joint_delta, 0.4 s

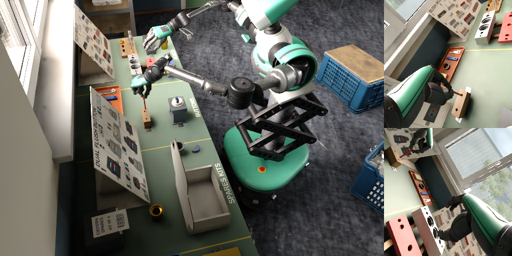R joints 84 85 -67 121 46 -29 22, 619 -293 169, 60 -9 -79, 70 52 48, 61, tips 15 9 124, 24 85 126, 6 84 125, -10 40 66, -21 39 59. L joints 111 26 -87 68 89 -57 3, 708 46 138, 1 -1 -100, -77 64 -2, 0, tips 15 -38 124, 16 -55 125, 6 -45 63, -10 -41 57, -21 -41 51. Torso joints 116. Base. Camera 776 1194 1047, -18 -69 -70, -97 24 0

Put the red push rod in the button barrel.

R499500499499500501500499t500500500i499501499m500501500r500500500l500500500 L568644501777432483685501t501490497i502509497m500500500r500500500l500499499 B500500500
